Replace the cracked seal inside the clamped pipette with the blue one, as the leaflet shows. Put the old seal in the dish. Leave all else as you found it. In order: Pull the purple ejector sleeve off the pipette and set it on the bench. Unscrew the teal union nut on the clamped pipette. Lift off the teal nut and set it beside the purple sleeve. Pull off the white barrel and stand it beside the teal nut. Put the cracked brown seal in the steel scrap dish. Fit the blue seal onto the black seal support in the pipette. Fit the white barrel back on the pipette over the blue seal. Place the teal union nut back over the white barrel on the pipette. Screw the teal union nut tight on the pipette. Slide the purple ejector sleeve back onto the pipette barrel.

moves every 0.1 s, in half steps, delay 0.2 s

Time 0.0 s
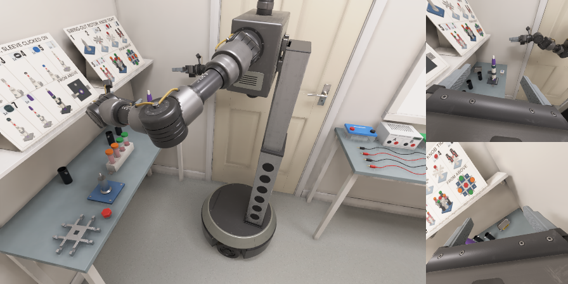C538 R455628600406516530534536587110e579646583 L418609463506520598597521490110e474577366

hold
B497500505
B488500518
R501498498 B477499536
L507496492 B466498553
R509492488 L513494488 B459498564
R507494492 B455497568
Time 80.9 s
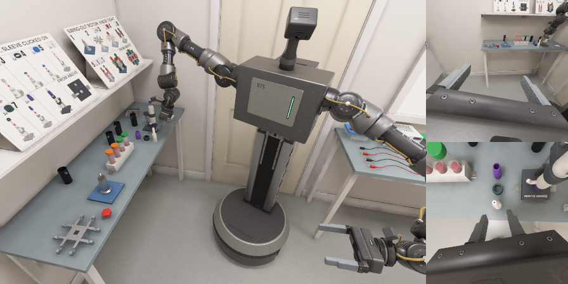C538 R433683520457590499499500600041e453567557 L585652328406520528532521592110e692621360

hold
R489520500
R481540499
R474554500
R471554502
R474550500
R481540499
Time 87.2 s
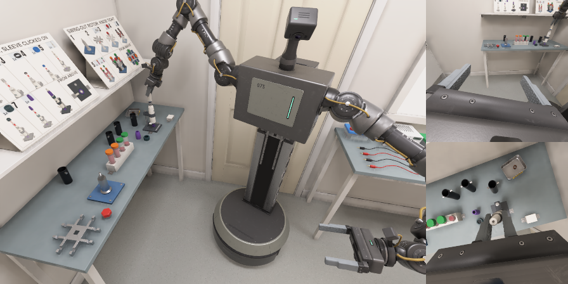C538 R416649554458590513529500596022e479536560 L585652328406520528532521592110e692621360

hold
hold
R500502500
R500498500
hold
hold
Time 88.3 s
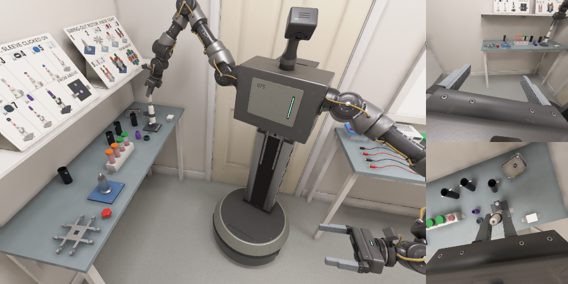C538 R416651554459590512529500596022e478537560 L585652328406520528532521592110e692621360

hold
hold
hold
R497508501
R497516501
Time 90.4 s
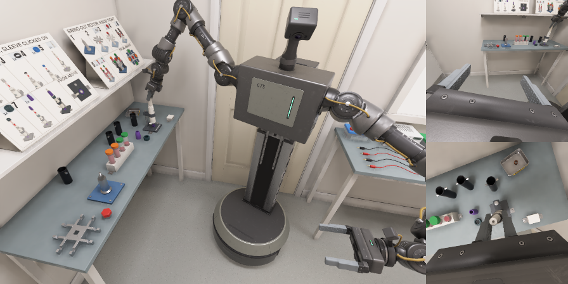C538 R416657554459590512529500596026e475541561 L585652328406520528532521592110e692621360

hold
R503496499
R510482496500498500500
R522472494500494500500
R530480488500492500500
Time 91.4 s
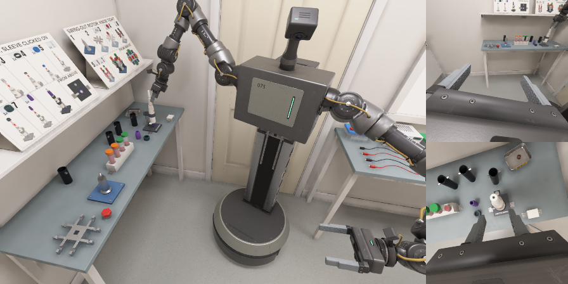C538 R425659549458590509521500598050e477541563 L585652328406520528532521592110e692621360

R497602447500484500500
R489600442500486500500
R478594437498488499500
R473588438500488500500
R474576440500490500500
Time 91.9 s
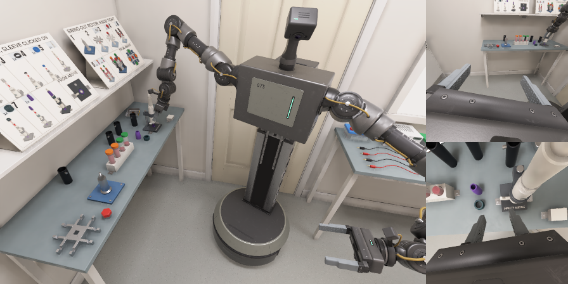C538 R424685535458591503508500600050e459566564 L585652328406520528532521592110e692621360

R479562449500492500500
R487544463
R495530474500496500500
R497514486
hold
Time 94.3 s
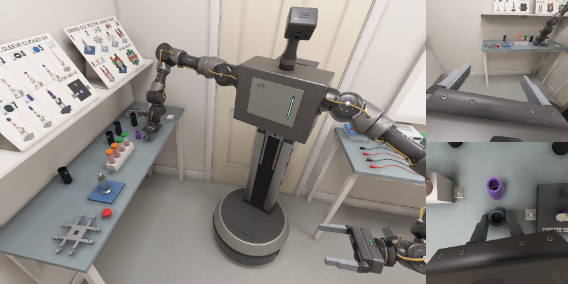C538 R411708523458591500501500600035e449593559 L585652328406520528532521592110e692621360

R500500500500500500490
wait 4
R500484500
R500464500
R503438499500496500500
R506420500500494500500
R511406500500490500500
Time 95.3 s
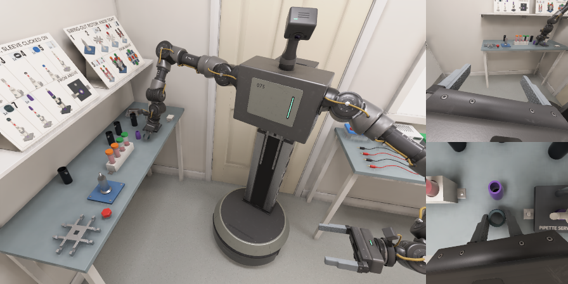C538 R411701523458591500500500600035e450587560 L585652328406520528532521592110e692621360

R511398500500488500500
R514394503500486500500
R515392506500484500500
R517394511501482498500
R515394517501480498500
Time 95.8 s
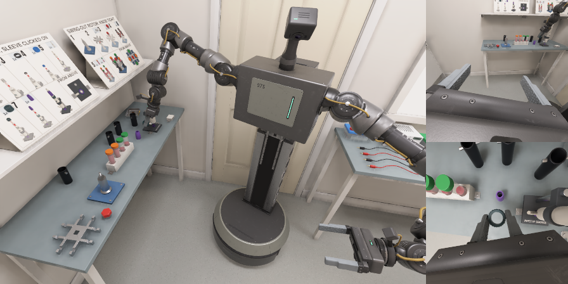C538 R415676523458590496489500599035e460564564 L585652328406520528532521592110e692621360

R512398524498480499500
R513400533498478499500
R512406546500476500500
R508414557500474500500
R502430572500474500500
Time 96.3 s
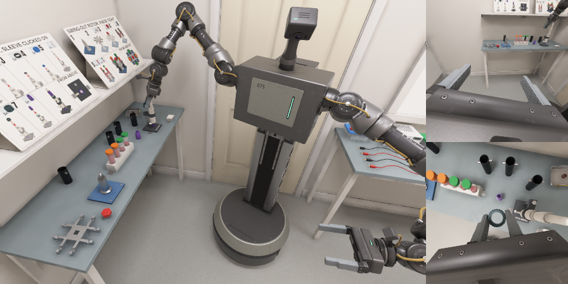C538 R418649531460591488471500596035e481543569 L585652328406520529532521592110e692621360

R496448580500474500500
R492472579500474500500
R490492569500478500500
R491506550500484500500
R493510534500490500500
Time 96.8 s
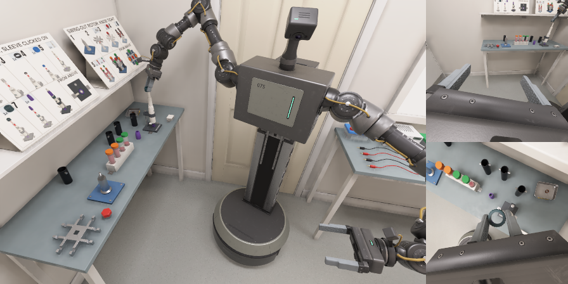C538 R417638549463591479450500587035e496540575 L585652329406520529532521592110e692621360

R498508516
R500504506502498501500
hold
hold
hold
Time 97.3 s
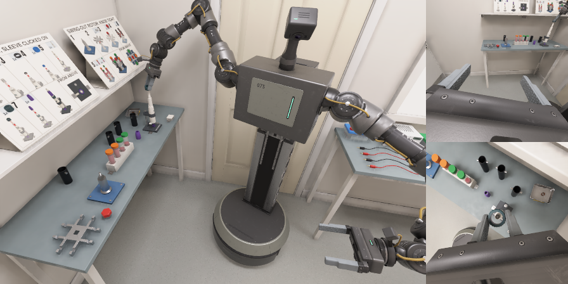C538 R417640554464591477446499584035e496542576 L585652328406520528532521592110e692621360

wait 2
R501508498498486499500
R501518498498472499500
R499528497500458500500
R498534499500450500500
R500538500500444500500
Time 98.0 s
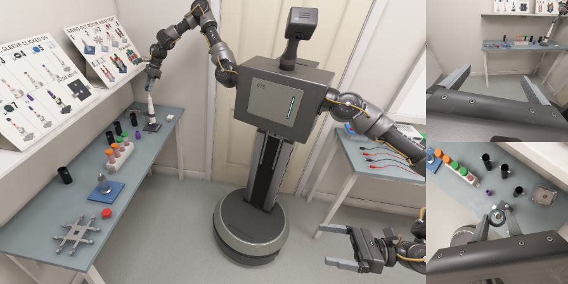C538 R417642553468591472435500576035e493545577 L585652328406520528532521592110e692621360

R502538501500442500500
R503538499500444500500
R501534498500448500500
R502530501500456500500
R502526501500464500500
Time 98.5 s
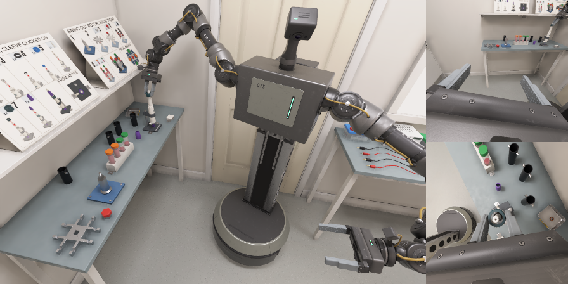C538 R417651553485590460407500537035e482550575 L585652328406520528532521592110e692621360

R500520500500476500500
R500516500500484500500
R503516499
R500516500
R500512500
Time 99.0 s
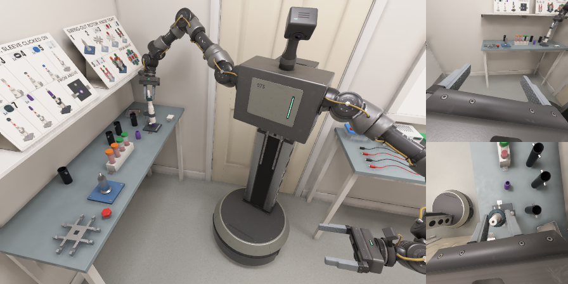C538 R417657553495590458401501512035e475554572 L585652328406520528532521592110e692621360

hold
hold
hold
R500512500
R500524500
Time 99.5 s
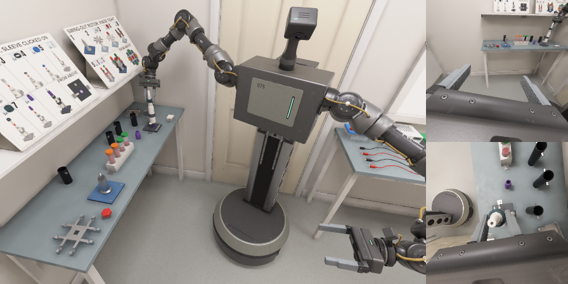C538 R417659553495590458401500513035e475555573 L585652328406520528532521592110e692621360

R500528500
R500522500
R500516500
R500512500
R500506500502512501500
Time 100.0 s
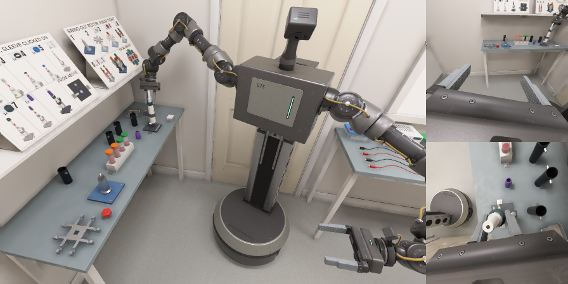C538 R417665553495590458401501513035e473558573 L585652329406520528532521592110e692621360

R500502500500526500500
R497502501500548500500
R497502501500568500500e547502534
R497502501500590500500
R499502504500604500500
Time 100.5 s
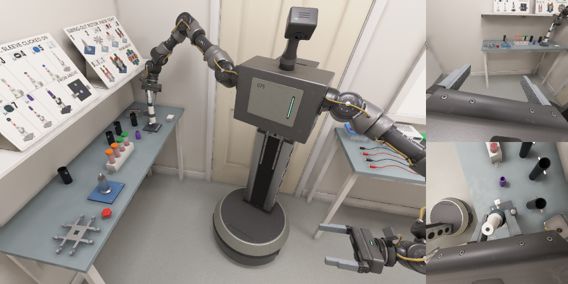C538 R417665553482591462410500543035e479559578 L585652328406520529532521592110e692621360

R499504504500616500500
R499504504501618498500
R501502503501620498500
R501502503501614498500
R502502501501610498500
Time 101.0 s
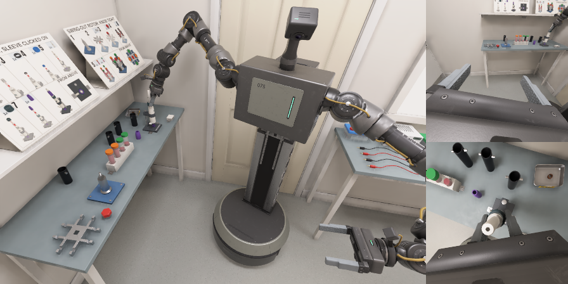C538 R416665554458591499497500600035e483557580 L585652329406520528532521592110e692621360

R504502501500612500500e419514449
R504502501500616500500
R504502500500620500500
R504502500500620500500
R504502500500616500500e431534440
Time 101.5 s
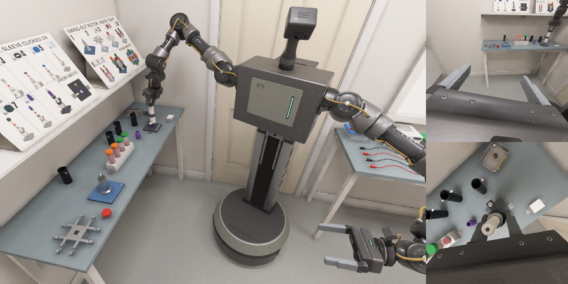C538 R417666555473591533577500564035e464561567 L585652329406520528532521592110e692621360

R505502498500606500500e442512434
R505502498500592500500e455496435
R503502497500570500500e469494449
R503502497500548500515e479492461
R501502496498528499500
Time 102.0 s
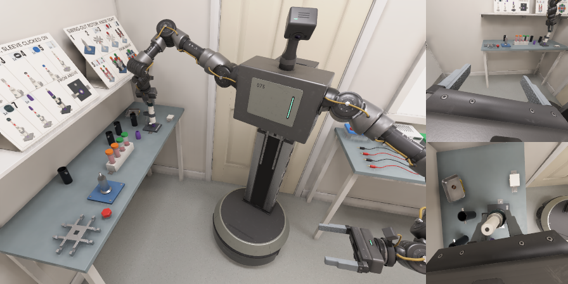C538 R417666555507591542599500483035e451564553 L585652328406520528532521592110e692621360

R501502496498512499500
hold
hold
hold
R500498500500488500500
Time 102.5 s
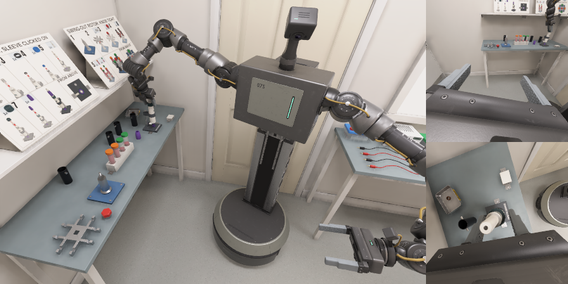C538 R418666554512591540596500471050e450564550 L585652328406520528532521592110e692621360

R498498499500474500500
R498498499502452501500
R498498499500432500500e521464502
R500498500500412500500
R497498501500396500500
R498498499500382500500
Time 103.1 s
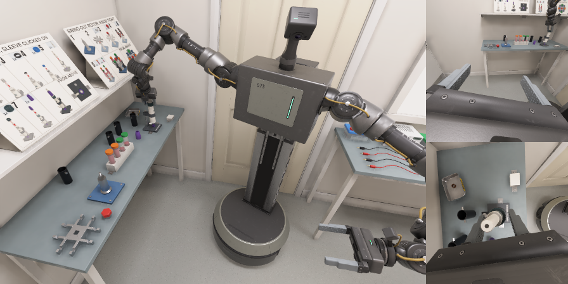C538 R417666554496591542600500509050e454557551 L585652328406520528532521592110e692621360

R498500499498378499500
R500500500498380499500
R498500499500386500500
R499500497500388500500
R500500496500388500500
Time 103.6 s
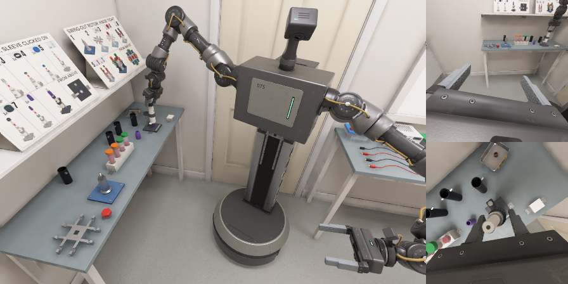C538 R417666554461591515535500594050e470549564 L585652329406520529532521592110e692621360

R499498497497384501500
R499498497497378501500
R499500497500378500500
R500500496500382500500
R501500498500394500500
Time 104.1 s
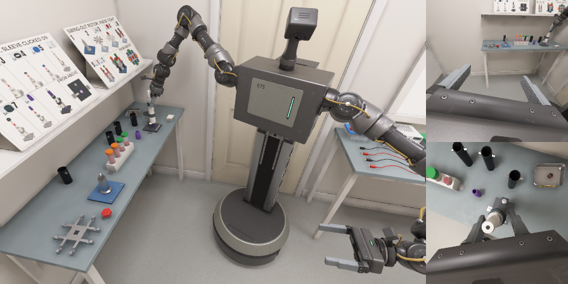C538 R417665554465591477447500585050e478551572 L585652329406520529532521592110e692621360

R503500499500410500460
R503500499500430500460
R503500499498452499460
R501500498498480499460
R501500498500508500465
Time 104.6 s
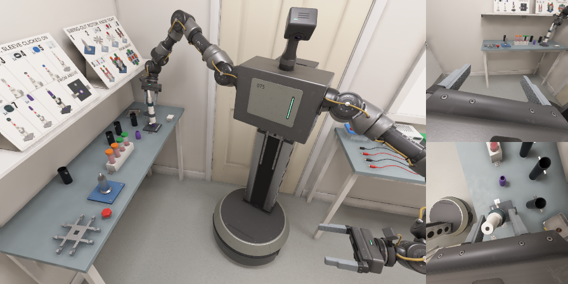C538 R417665553493591459401500517035e469555567 L585652328406520528532521592110e692621360

R500500500500538500500
R500500500500560500500
R498500499500582500500
R498502499500600500500
R497502501500612500500
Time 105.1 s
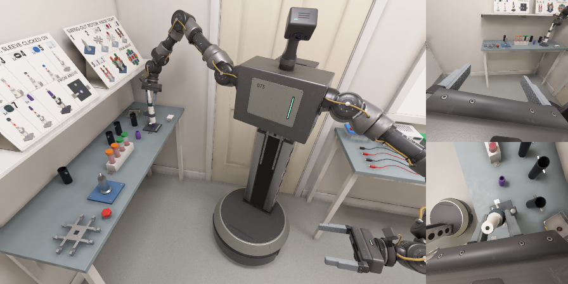C538 R417665553482591462410500543035e474553571 L585652328406520528532521592110e692621360

R499502502500620500500
R499502502500620500500
R499502502500620500500
R500502500500618500500
R500502500500614500500
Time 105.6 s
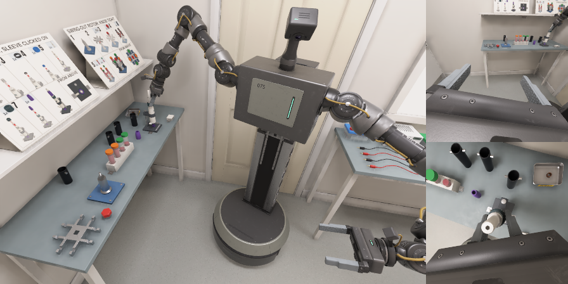C538 R417666554458591495489500599035e476549569 L585652329406520528532521592110e692621360

R502502501500614500500
R502502501500620500500
R502502501500620500500
R503500499500618500500
R503500499500612500500
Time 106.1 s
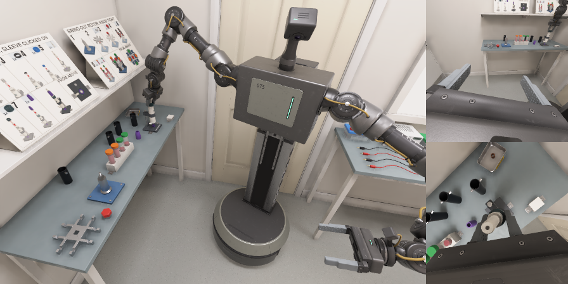C538 R417666555475591534579500561035e459553555 L585652328406520528532521592110e692621360

R503500499500596500500
R503500499500578500500e470532479
R503500499500556500500e479514477
R501500498500534500515e485502477
R501500498500516500500
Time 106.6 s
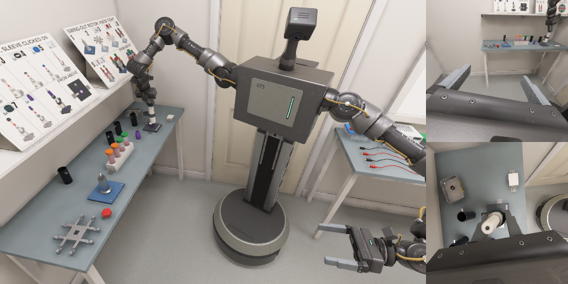C538 R417666555508591541598500481035e450562549 L585652329406520528532521592110e692621360

hold
hold
hold
hold
hold
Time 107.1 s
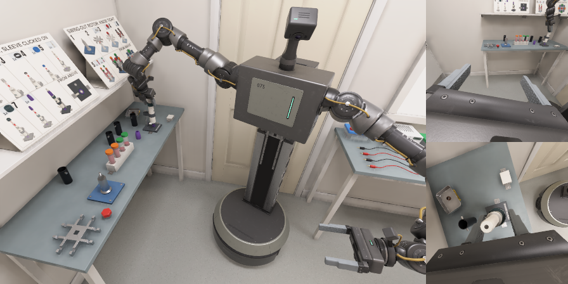C538 R417666554513591540596500471050e449562548 L585652328406520528532521592110e692621360

hold
R499500502500488500500
R499500502500474500500
R499500502500452500500
R500500500500432500500
R500500500500410500500
R498498499500394500500
R498498499499384502500
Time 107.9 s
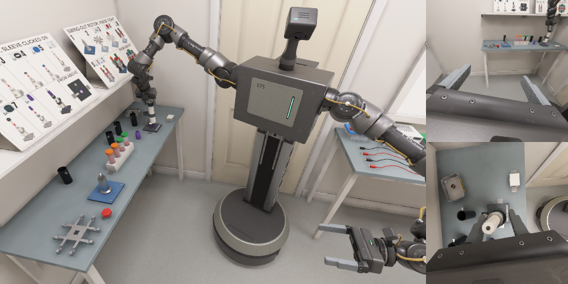C538 R417666555493591542598499519050e454556550 L585652328406520528532521592110e692621360

R498500499499382502500
R498500499500382500500
R498500499500386500500e568480557
R499498497498386499500
R500498496498384499500
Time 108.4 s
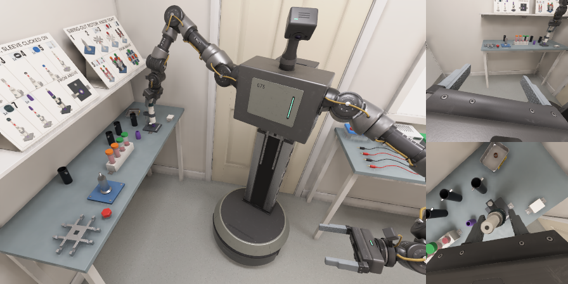C538 R417666554462591519544500590050e469548562 L585652328406520529532521592110e692621360

R500500496500378500500
R499500497500376500500
R499500497500378500500
R501500498500382500500
R503500499500394500500
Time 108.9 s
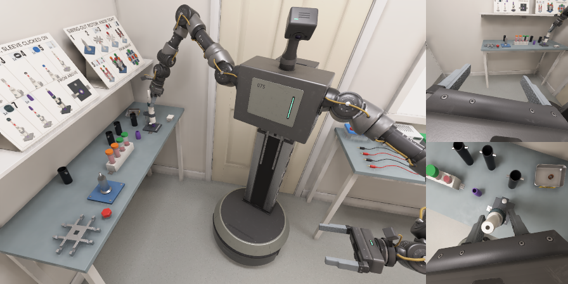C538 R417666554465591477445500584050e476550570 L585652329406520529532521592110e692621360

R503500499498410499460
R501500498498434499460
R501500498500454500460
R503500499500484500460
R500500500500510500490
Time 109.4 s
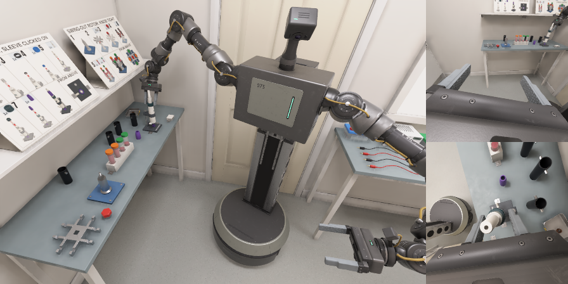C538 R417666553492591459402500520037e467555566 L585652328406520528532521592110e692621360

R500500500499540502490
R499500502499562502490
R497500501500584500500
R497500501500600500500
R497500501500612500500
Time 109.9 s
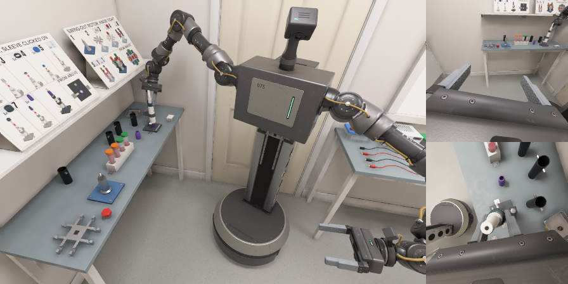C538 R417666553481591462411500545034e473552569 L585652328406520528532521592110e692621360

R499500504500620500500
R499500504500620500500
R499500502500620500500
R499500502500618500500
R499500502500614500500
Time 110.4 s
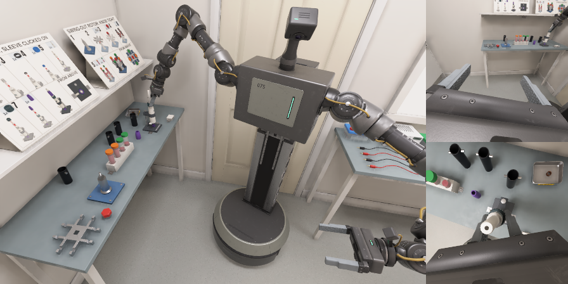C538 R417666554458591496491500600034e474548567 L585652328406520528532521592110e692621360

R501500503500614500500
R501500503500616500500
R501500503500620500500
R501500503500620500500
R502500501502612501500
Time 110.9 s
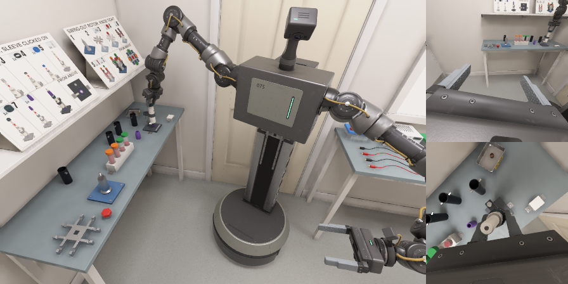C538 R417666555475591534580500560034e458552553 L585652328406520528532521592110e692621360

R502500501502596501500
R502500501500574500500
R502500501500552500500
R502500501501534498516
hold
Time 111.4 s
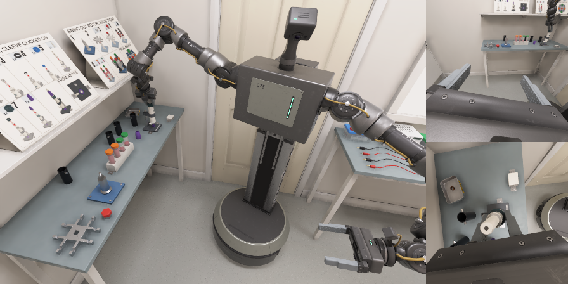C538 R417666555509591541597500477034e450562549 L585652328406520528532521592110e692621360

R500500500500504500500
hold
hold
hold
R500500500500488500500
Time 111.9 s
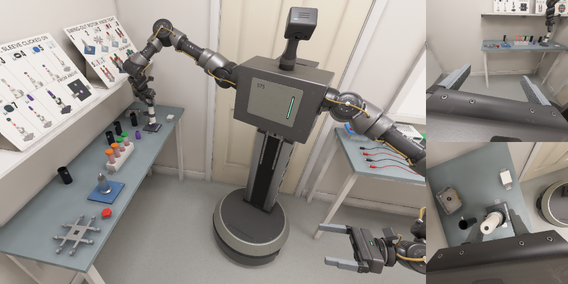C538 R417666555512591540596500471050e449563549 L585652328406520528532521592110e692621360

R500500500500472500500
R500500500500452500500e513472499
R500500500500432500500
R498498499500412500500
R498498499500394500500
R498498499500384500500
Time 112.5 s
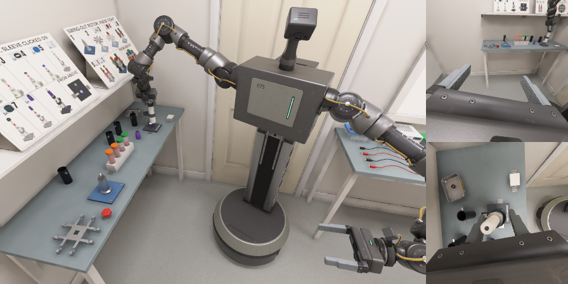C538 R417666555496591542600500509050e454556550 L585652328406520528532521592110e692621360

R498500499498380499500
R498500499498382499500
R500500500500386500500
R499498497500386500500
R499500497500384500500
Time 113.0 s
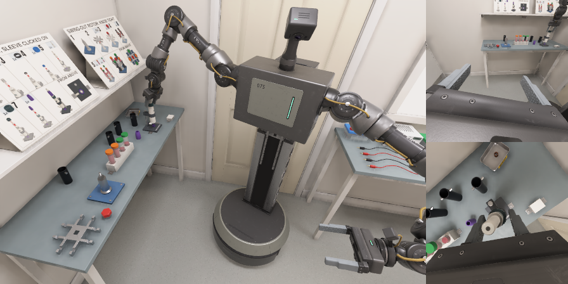C538 R417666554461591515535500594050e469549563 L585652328406520529532521592110e692621360

R499500497500380500500
R499500497498376499500
R500498496498380499500
R501500496499382502500
R503500499499396502500
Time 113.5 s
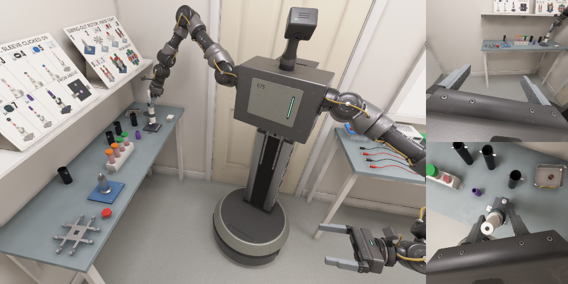C538 R417666554466591477444500583050e476551571 L585652329406520529532521592110e692621360

R503500499500412500460
R503500499500434500460
R501500498500454500460
R501500498498482499460
R500500500500510500500
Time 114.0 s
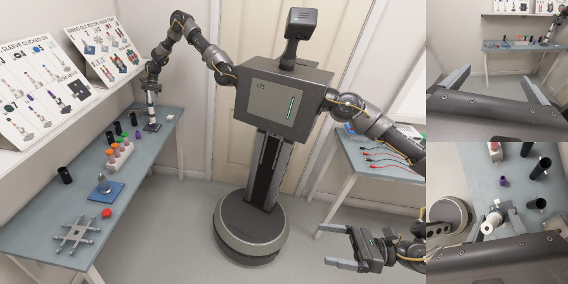C538 R417666553491591459402500520035e468555567 L585652328406520528532521592110e692621360

R498500499500540500500
R498500499500562500500
R497500501500586500500
R497500501500602500500
R497500501500614500500
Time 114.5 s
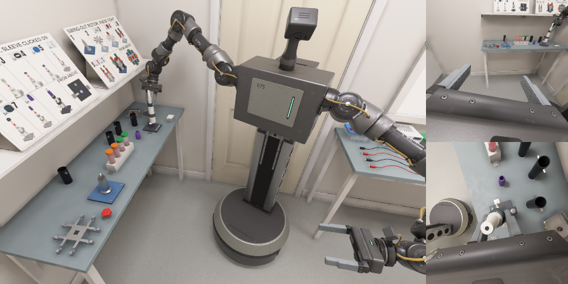C538 R417666553481591462410500544035e473553570 L585652329406520529532521592110e692621360

R497500501500618500500
R499500502500620500500
R499500502500620500500
R499500502500618500500
R499500502500614500500
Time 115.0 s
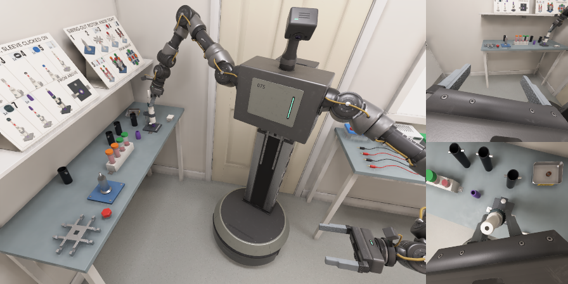C538 R417666554458591496491500600035e475549568 L585652329406520528532521592110e692621360

R499500502500614500500
R499500502500618500500
R502500501500620500500
R502500501502620501500
R502500501502608501500
